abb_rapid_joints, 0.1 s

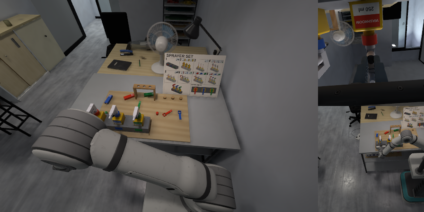R joints -86 50 100 -94 86 -30, 320 555 952, 100 3 -2, -3 100 0, 11. Torso joints 463. Base. Camera -1 158 1489, 62 7 -78, 11 -99 0
MoveAbsJ [-86.2,50.5,99.5,-94.1,86.3,-29.8], vmax, fine, tool0;
g_MoveTo 10.6;
Set_torso [463.4];
Set_base [0.0,0.0,0.0];

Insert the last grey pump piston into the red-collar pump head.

MoveAbsJ [-85.6,50.4,99.6,-94.6,85.9,-29.8], vmax, fine, tool0;
g_MoveTo 9.7;
Set_base [-0.1,0.0,0.0];
